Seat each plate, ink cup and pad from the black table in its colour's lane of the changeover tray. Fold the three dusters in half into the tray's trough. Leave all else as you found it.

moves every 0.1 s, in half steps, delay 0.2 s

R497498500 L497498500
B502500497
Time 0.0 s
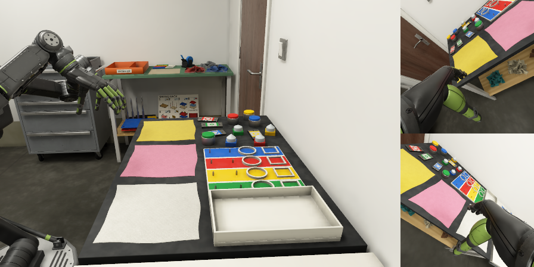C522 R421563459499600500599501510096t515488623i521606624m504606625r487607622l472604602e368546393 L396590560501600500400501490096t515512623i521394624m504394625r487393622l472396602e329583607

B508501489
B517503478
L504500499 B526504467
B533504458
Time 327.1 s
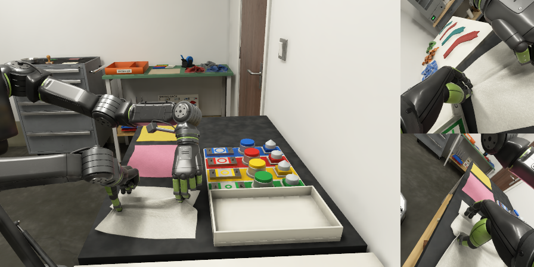C522 R443615418504599514503486599053t515513624i524582626m506582625r490540566l478539560e373561365 L488608412507600497507503600000t518454623i524440625m506458623r489457556l478459551e424567472

R497502485t499497501
R496502483t499494501
R496502483t500492500
R496502483t500490500
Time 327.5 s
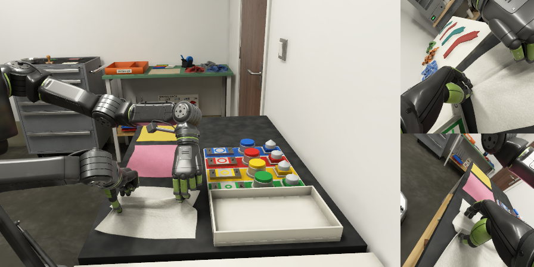C522 R443615415504599514503486599048t515518624i524582626m506582625r490540566l478539560e373561364 L488608412507600497507503600000t518453623i524440625m506458623r489457556l478459551e424567472

R496502483t501490500
R494504482t501490500
R494504485t501491500
R494504487t501490500
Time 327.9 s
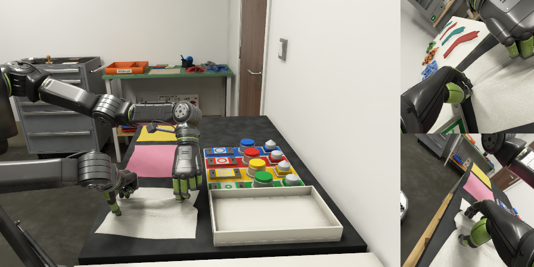C522 R443615412505599514503486599052t514515624i523583626m506582625r490540566l478539560e372561362 L488608412507600497507503600000t518453623i524440625m506458623r489457556l478459551e424567472

hold
Rt502490500
Rt502489500
hold
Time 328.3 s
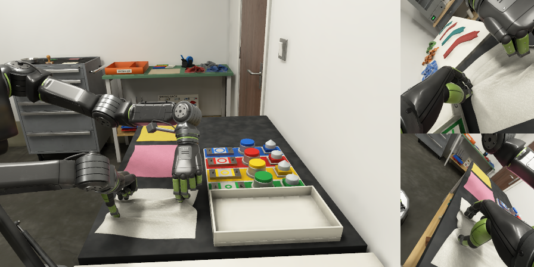C522 R443615411505599514503486599053t514514624i523582626m506582625r490540566l478539560e372561361 L488608412507600497507503600000t518453623i524440625m506458623r489457556l478459551e424567472

Rt502489500
hold
R497504495t502489500
hold
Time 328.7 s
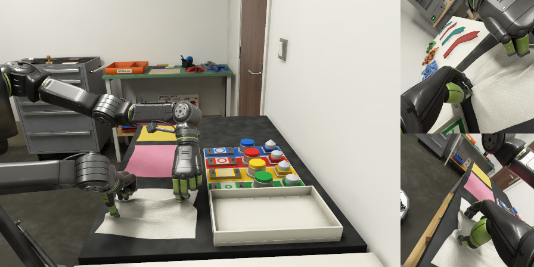C522 R443615411505599514503486599054t514513624i523582626m506582625r490540566l478539560e372561361 L488608412507600497507503600000t518453623i524440625m506458623r489457556l478459551e425567472

hold
hold
hold
hold
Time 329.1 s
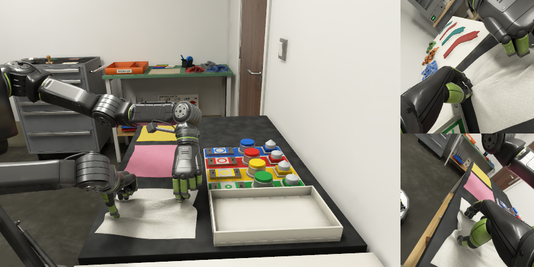C522 R443615411505599514503486599055t515512624i523582626m506582625r490540566l478539560e372561362 L488608412507600497507503600000t518453623i524440625m506458623r489457556l478459551e424567472

hold
hold
Rt502490499
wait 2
Rt500500501i500499500m500498500r500500499
Rt500507500i500496499m500496499r500500497l501500498
Rt500510500i500495499m500495499
